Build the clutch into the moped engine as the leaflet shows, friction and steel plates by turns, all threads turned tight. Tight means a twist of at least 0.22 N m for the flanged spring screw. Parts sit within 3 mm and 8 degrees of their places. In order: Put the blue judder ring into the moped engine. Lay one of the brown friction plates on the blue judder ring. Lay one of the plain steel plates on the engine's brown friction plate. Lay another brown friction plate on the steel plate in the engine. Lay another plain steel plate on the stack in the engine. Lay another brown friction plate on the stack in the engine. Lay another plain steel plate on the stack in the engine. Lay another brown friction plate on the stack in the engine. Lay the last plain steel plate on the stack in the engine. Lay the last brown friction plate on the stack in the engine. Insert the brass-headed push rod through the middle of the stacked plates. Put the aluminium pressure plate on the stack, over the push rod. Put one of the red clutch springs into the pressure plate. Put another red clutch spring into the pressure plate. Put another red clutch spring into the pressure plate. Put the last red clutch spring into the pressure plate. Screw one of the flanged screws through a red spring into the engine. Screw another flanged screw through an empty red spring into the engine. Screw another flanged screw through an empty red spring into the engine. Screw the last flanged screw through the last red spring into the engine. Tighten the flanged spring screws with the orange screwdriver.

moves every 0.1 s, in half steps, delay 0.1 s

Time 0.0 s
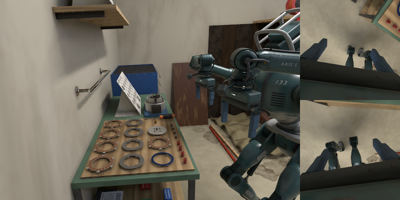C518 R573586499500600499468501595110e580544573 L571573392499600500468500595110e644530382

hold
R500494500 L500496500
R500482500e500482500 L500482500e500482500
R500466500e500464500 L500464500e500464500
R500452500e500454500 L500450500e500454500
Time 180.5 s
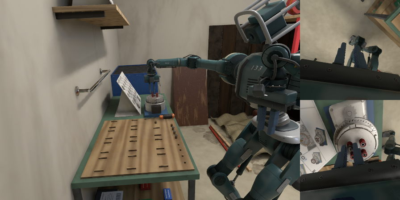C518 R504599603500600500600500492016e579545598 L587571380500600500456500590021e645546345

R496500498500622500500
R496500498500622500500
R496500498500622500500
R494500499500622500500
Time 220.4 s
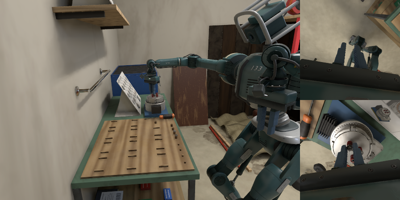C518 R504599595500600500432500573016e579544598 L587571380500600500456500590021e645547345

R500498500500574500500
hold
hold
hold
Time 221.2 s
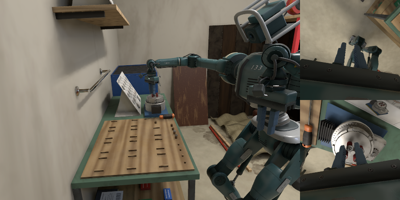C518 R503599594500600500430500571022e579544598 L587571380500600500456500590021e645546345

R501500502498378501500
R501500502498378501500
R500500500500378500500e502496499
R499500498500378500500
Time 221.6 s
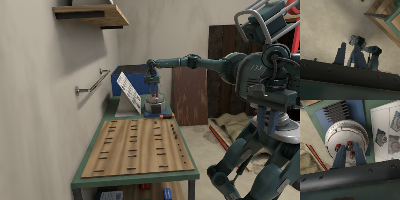C518 R504599595500600500400500490022e579545598 L587571380500600500456500590021e646546345

R499500498498378501500
R501500502498378501500
R501500502500378500500
R500500500501378502500
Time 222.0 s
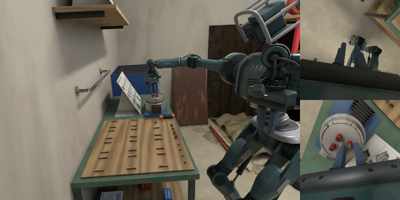C518 R504599595500600500446500416022e579545598 L587571380500600500456500590021e645546345

R499500498498378501500e503498501
R500500500498378501500
R500500500498378501500
R500502500500376500500
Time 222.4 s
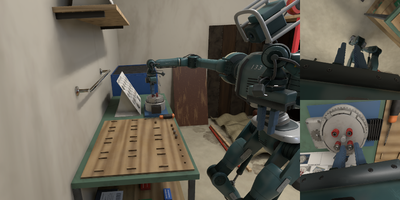C518 R504599594500600500532500405022e579545598 L587571380500600500456500590021e646546345

R500500500500376500500
R500500500498378501500e500498500
R500500500498378501500
R500498500500378500500
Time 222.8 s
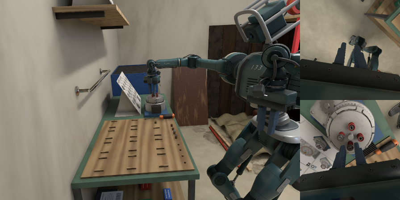C518 R504599595500600500597500477022e579545598 L587571380500600500456500590021e646546345

R500500500500378500500
R500500500498378501500
R500500500498378501500e500498500
R500500500500378500500
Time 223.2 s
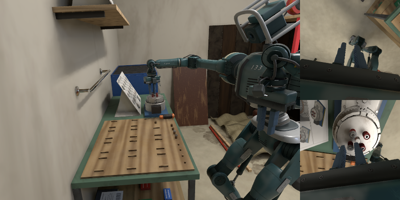C518 R504599595500600500579500562022e579545599 L587571380500600500456500590021e646546345

R499500498500378500500
R500500500500386500500
R501500502500428500500
R500500500500480500489
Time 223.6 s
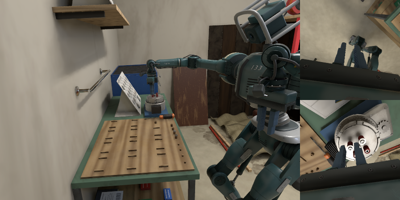C518 R504599594500600500518500598022e579546598 L587571380500600500456500590021e645546345

R500500500500546500500
R500500500500596500500e500494500
R500500500500618500500
R500500500500622500500
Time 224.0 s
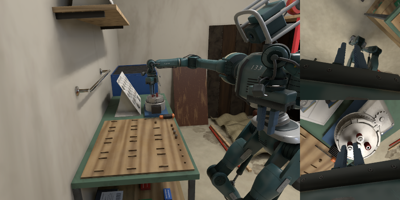C518 R504599595500600500565500576016e579545599 L587571380500600500456500590021e645546345

R499500498500622500493
R499500498502622499500
R499500498502622499504
R499500498500622500500e497496499
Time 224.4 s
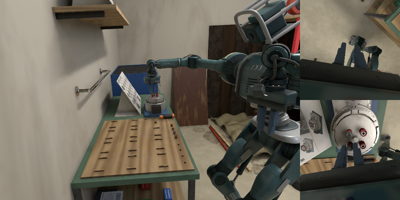C518 R504599595500600500600500508016e579545599 L587571380500600500456500590021e645546345

R499500498500622500500
R497500499500622500500
R497498499500622500500
R497498499500622500500
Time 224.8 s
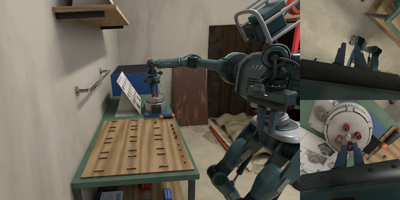C518 R504599595500600500569500427016e579545598 L587571380500600500456500590021e646546345

R497498499501624502500e500492500
R497498499503624501500
R497498499503622501500
R496498500500622500500
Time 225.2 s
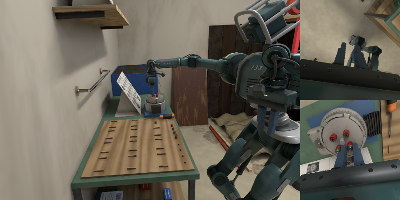C518 R504599595500600500485500401016e579544598 L587571380500600500456500590021e645546345

R496498500501622502500
R496498500503622501500
R496498500503622501500
R497498502500624500500e499490498
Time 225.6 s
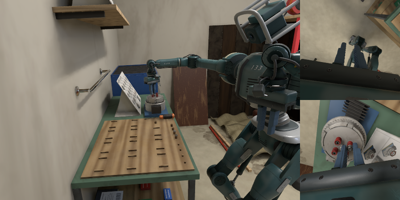C518 R504599594500600500414500450016e579545598 L587571380500600500456500590021e645546345

R498498501501624502500
R498498501503622501500
R498498501502622499500
R498498501500622500500
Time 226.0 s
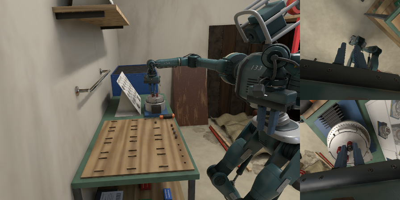C518 R504599594500600500412500547016e579544598 L587571380500600500456500590021e645546345

R498498501500622500500
R498498501500614500500
R498498501502574499500
hold
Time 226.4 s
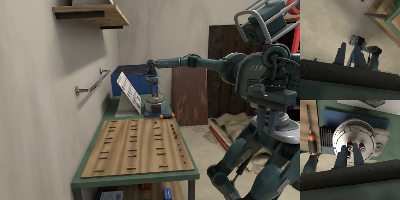C518 R504599594500600500468500595016e579544598 L587571380500600500456500590021e645546345

R500498500500504500500
hold
R500498500500492500510
R500500500500450500505
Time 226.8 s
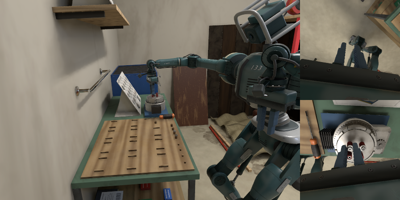C518 R504599594500600500469500595016e579544598 L587571380500600500456500590021e645546345

R500500500498404501500
R501502502498382501500e503494501
R501502502500378500500
R499500498500378500500
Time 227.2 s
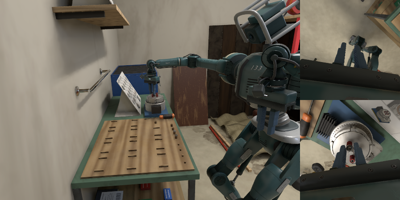C518 R504599595500600500416500554021e579544598 L587571380500600500456500590021e645546345

R499500498498378501500
R500500500498378501500
R501500502498378501500
R500500500500378500500
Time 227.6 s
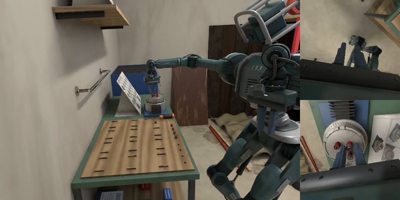C518 R504599594500600500405500468021e579544598 L587571380500600500456500590021e645546345

R500500500501378502500
R500500500498378501500
R501500502498378501500e500492500
R500500500498378501500
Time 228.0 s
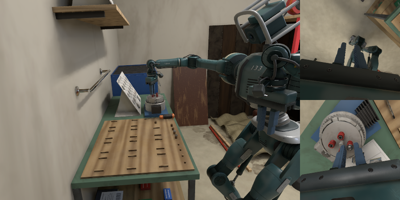C518 R504600595500600500466500406021e579545598 L587571380500600500456500590021e645546345

R499498498498378501500
R500500500500378500500
R500500500500378500500
R500500500498378501500
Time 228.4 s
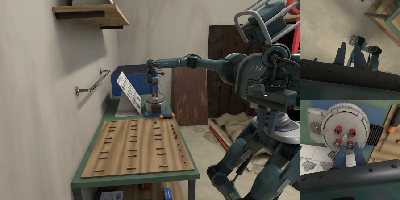C518 R504599594500600500562500421021e579545598 L587571380500600500456500590021e645547345

R500500500498378501500
R501500502498378501500
R500500500500376500500
R500500500500378500500e502492499
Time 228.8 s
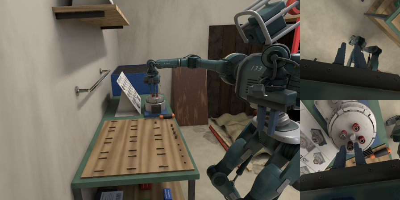C518 R504599595500600500599500488021e579545598 L587571380500600500456500590021e645547345

R499500498498378501500
R498500501498378501500
R501502502500378500500
R500500500500378500500
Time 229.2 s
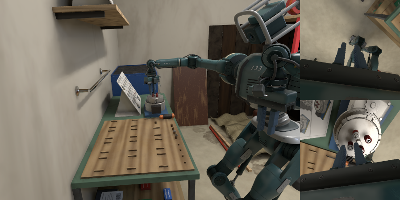C518 R504599595500600500571500570021e579545598 L587571380500600500456500590021e645547345

R500500500498386501500
R500500500500428500500
R500500500500480500490
R499500498500544500500
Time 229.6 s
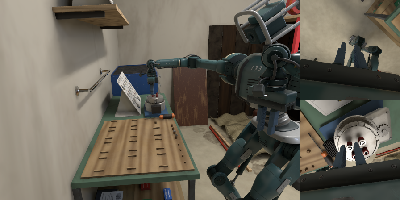C518 R504599595500600500514500599021e579546598 L587571380500600500456500590021e645547345

R500500500500596500500
R500500500500618500500e500492500
R500500500502622499500
R499500498502622499494
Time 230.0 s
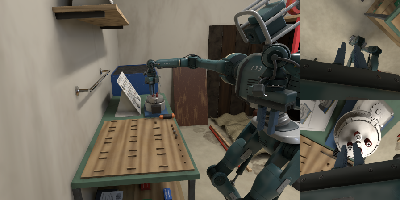C518 R504599595500600500580500560016e579545598 L587571380500600500456500590021e645546345

R499500498500622500500
R499500498500622500500
R499500498500622500500
R499500498500622500500
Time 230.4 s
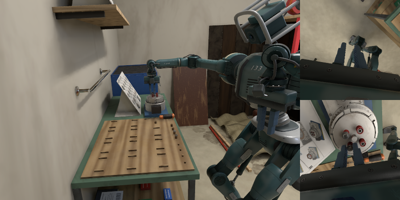C518 R504599595500600500597500475016e579545598 L587571380500600500456500590021e645547345

R497500499500622500500
R497500499502622499500e499496498
R497500499502624499500
R497500499501624502500
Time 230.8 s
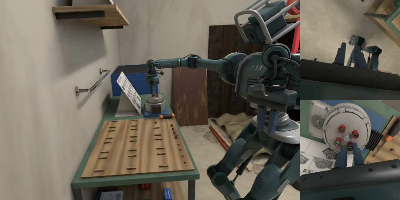C518 R504600595501600500540500408016e579545598 L587571380500600500456500590021e646546345

R497500499501622502500
R497500499501622502500e500492500
R496500500503622501500
R496500500502622499500
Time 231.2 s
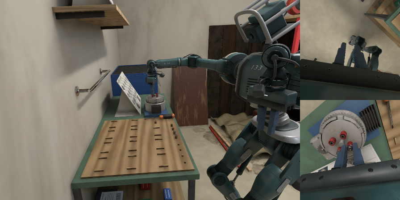C518 R504599594500600500463500407016e579544599 L587571380500600500456500590021e646546345

R496500500500622500500
R496500500501622502500
R497500502503624501500
R498500501502624499500
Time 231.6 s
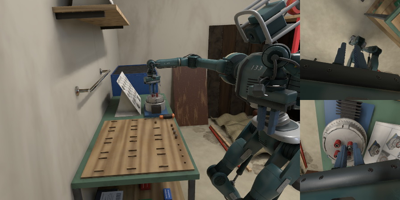C518 R504600594500600500402500481016e579545598 L587571380500600500456500590021e645546345

R498500501502622499500
R498500501502622499500
R498500501502622499500e499494498
R498500501500622500500
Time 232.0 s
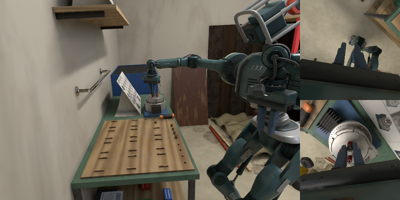C518 R504599594500600500424500565016e579544598 L587571380500600500456500590021e645546345

R498500501500614500500
R500500500500574500500
hold
hold
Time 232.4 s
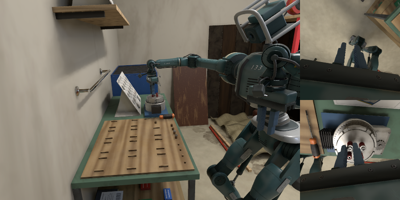C518 R504599594500600500469500595016e579544599 L587571380500600500456500590021e646546345

hold
R500500500500450500510
R500500500500400500505
R500502500500380500500
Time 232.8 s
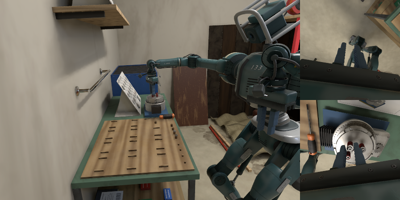C518 R504600594500600500438500579021e579545598 L587571380500600500456500590021e646546345

R500500500500378500500e499494498
R500500500500378500500
R500498500498378501500
R500500500498378501500
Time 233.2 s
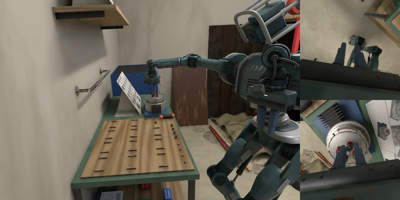C518 R504599594500600500401500512021e579544598 L587571380500600500456500590021e645546345

R501500502500378500500
R500500500500378500500
R500502500500378500500
R498500501498378501500
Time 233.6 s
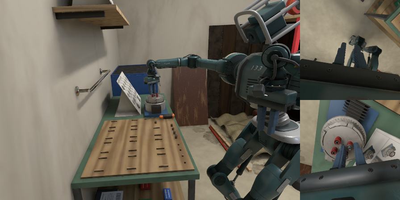C518 R504600594500600500428500430021e579545598 L587571380500600500456500590021e645546345

R500500500498378501500e500494500
R500500500498378501500
R500500500500376500500
R500500500500378500500
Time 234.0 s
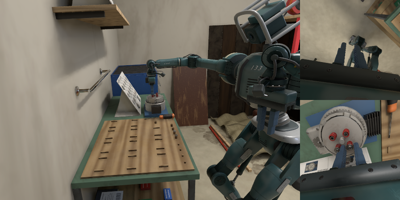C518 R504600595500600500522500402021e579545598 L587571380500600500456500590021e645546345

R500500500498378501500
R500500500498378501500
R500500500498378501500
R500500500500378500500
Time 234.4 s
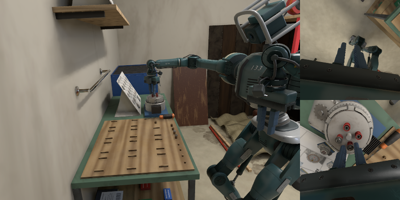C518 R504600594500600500590500456021e579545598 L587571380500600500456500590021e645546345

R500500500500378500500e502492499
R500500500498378501500
R500500500498376501500
R501502502500378500500
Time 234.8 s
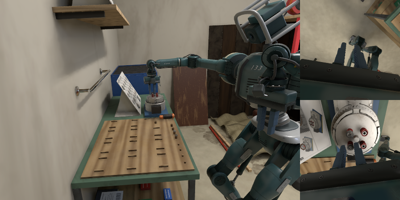C518 R504600594500600500595500533021e579545598 L587571380500600500456500590021e645546345

R500500500500378500500
R499498498500378500500
R500500500498386501500
R500500500500428500500
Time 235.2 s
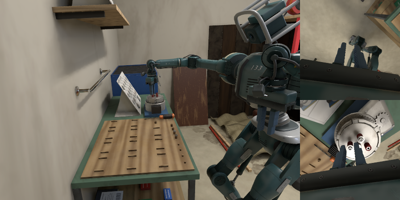C518 R504600594500600500534500594021e579545598 L587571380500600500456500590021e645546345

R500500500500480500490
R499500498500544500500
R500500500500596500500e497496499
R500500500500618500500
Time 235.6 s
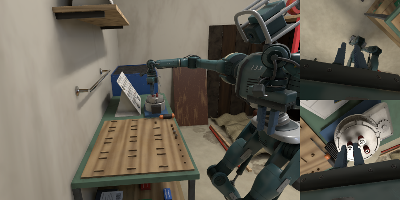C518 R504600595500600500536500593016e579546599 L587571380500600500456500590021e645546345

R500500500500622500494
R499500498500624500500
R499500498502622499500
R499500498502622499500e499496498
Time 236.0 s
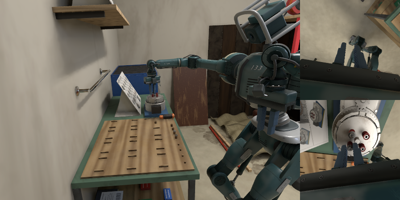C518 R504600595500600500598500519016e579546599 L587571380500600500456500590021e645546345

R499500498500622500500
R499500498500622500500
R497500499500622500500
R497500499500622500500e499494498
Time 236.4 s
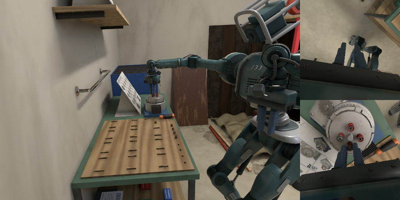C518 R504600595500600500583500444016e579545598 L587571380500600500456500590021e645546345

R497500499501622502500
R497500499501624502500
R497500499500624500500
R497500499502622499500
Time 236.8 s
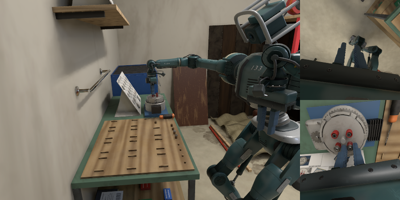C518 R504600595500600500496500400016e579545598 L587571380500600500456500590021e645546345

R497500499502622499500
R496500500503622501500
R496500500501622502500e500494500
R497498499501622502500
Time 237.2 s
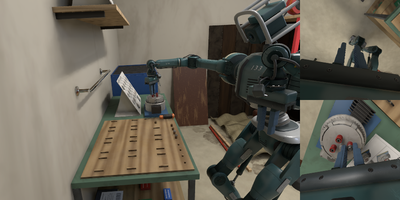C518 R504600594500600500420500440016e579545598 L587571380500600500456500590021e645546345

R498498501503624501500
R498498501502624499500
R498498501500622500500
R498498501500622500500
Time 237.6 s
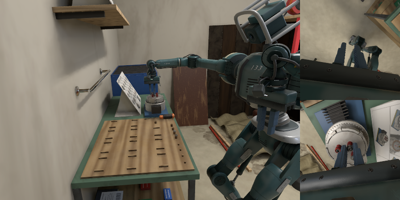C518 R504600594500600500401500515016e579545598 L587571380500600500456500590021e645546345

R498498501502622499500e499494498
R498498501502622499500
R498498501500614500500
R498498501500574500500
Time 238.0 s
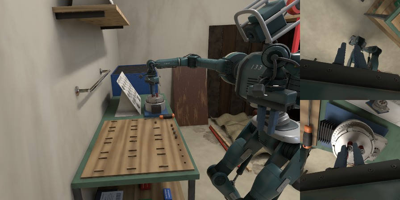C518 R504600594500600500458500591016e579544598 L587571380500600500456500590021e646546345

hold
hold
R500498500501500502500
hold
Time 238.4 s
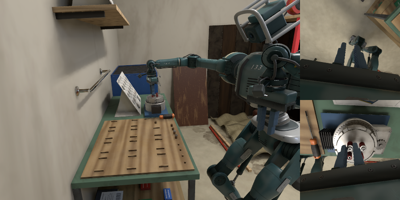C518 R504600594500600500470500595016e579544598 L587571380500600500456500590021e646546345

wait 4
R498496501
hold
hold
R500498500500450500510
R500498500500400500505
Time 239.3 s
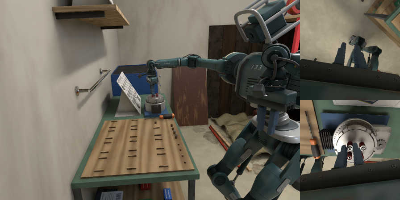C518 R504600594500600500470500595016e579544598 L587571380500600500456500590021e646546345

R500500500500378500500
R500502500498378501500e500498500
R500502500498378501500
R500500500500378500500
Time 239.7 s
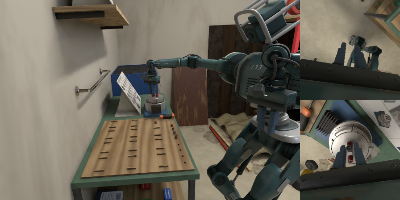C518 R504600594500600500410500544021e579544598 L587571380500600500456500590021e646546345

R501500502500378500500
R500500500498378501500
R500500500498378501500
R500500500500378500500e499494498
